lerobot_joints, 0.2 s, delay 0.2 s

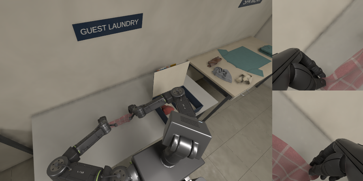R joints 86 30 -109 115 33 -72 97, 506 -47 170, 9 0 -100, 99 7 9, 0, tips 14 34 106, 20 45 106, 4 42 107, -10 38 102, -24 39 92. L joints 69 57 -91 122 29 -65 76, 505 179 171, 10 -1 -99, -99 6 -10, 0, tips 12 -32 105, 18 -42 105, 3 -41 105, -10 -39 102, -24 -40 92. Torso joints 802. Base. Camera 29 197 1116, 55 -32 -77, -46 -89 5
{"right_j1.pos": 86.1, "right_j2.pos": 30.2, "right_j3.pos": -109.4, "right_j4.pos": 114.6, "right_j5.pos": 32.7, "right_j6.pos": -72.3, "right_j7.pos": 96.9, "right_grip.pos": 0, "right_thumb_x.pos": 14.4, "right_thumb_y.pos": 34.2, "right_thumb_z.pos": 106.0, "right_index_x.pos": 19.8, "right_index_y.pos": 45.0, "right_index_z.pos": 106.3, "right_middle_x.pos": 3.6, "right_middle_y.pos": 41.6, "right_middle_z.pos": 106.5, "right_ring_x.pos": -10.4, "right_ring_y.pos": 38.3, "right_ring_z.pos": 102.5, "right_little_x.pos": -23.5, "right_little_y.pos": 39.4, "right_little_z.pos": 92.0, "left_j1.pos": 69.4, "left_j2.pos": 56.5, "left_j3.pos": -90.9, "left_j4.pos": 121.7, "left_j5.pos": 28.5, "left_j6.pos": -65.1, "left_j7.pos": 76.1, "left_grip.pos": 0, "left_thumb_x.pos": 12.5, "left_thumb_y.pos": -31.7, "left_thumb_z.pos": 104.8, "left_index_x.pos": 18.5, "left_index_y.pos": -42.4, "left_index_z.pos": 105.5, "left_middle_x.pos": 3.5, "left_middle_y.pos": -41.0, "left_middle_z.pos": 105.4, "left_ring_x.pos": -10.2, "left_ring_y.pos": -38.6, "left_ring_z.pos": 102.5, "left_little_x.pos": -23.6, "left_little_y.pos": -40.2, "left_little_z.pos": 91.9, "t1.pos": 802.2, "forward.pos": 0.0, "left.pos": 0.0, "turn_left.pos": 0.0}

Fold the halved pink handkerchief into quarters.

{"right_j1.pos": 84.0, "right_j2.pos": 29.2, "right_j3.pos": -109.7, "right_j4.pos": 108.6, "right_j5.pos": 27.2, "right_j6.pos": -68.2, "right_j7.pos": 96.9, "right_grip.pos": 0, "right_thumb_x.pos": 14.3, "right_thumb_y.pos": 51.4, "right_thumb_z.pos": 100.3, "right_index_x.pos": 17.4, "right_index_y.pos": 34.4, "right_index_z.pos": 102.2, "right_middle_x.pos": 4.0, "right_middle_y.pos": 35.9, "right_middle_z.pos": 103.6, "right_ring_x.pos": -10.4, "right_ring_y.pos": 38.2, "right_ring_z.pos": 102.4, "right_little_x.pos": -23.5, "right_little_y.pos": 39.4, "right_little_z.pos": 91.9, "left_j1.pos": 68.6, "left_j2.pos": 53.8, "left_j3.pos": -91.7, "left_j4.pos": 115.1, "left_j5.pos": 23.4, "left_j6.pos": -60.1, "left_j7.pos": 77.5, "left_grip.pos": 0, "left_thumb_x.pos": 13.8, "left_thumb_y.pos": -45.1, "left_thumb_z.pos": 100.3, "left_index_x.pos": 17.2, "left_index_y.pos": -35.1, "left_index_z.pos": 102.5, "left_middle_x.pos": 3.6, "left_middle_y.pos": -38.2, "left_middle_z.pos": 103.7, "left_ring_x.pos": -10.2, "left_ring_y.pos": -38.6, "left_ring_z.pos": 102.5, "left_little_x.pos": -23.5, "left_little_y.pos": -40.2, "left_little_z.pos": 91.9, "t1.pos": 803.7, "forward.pos": 0.0, "left.pos": 0.0, "turn_left.pos": 0.0}
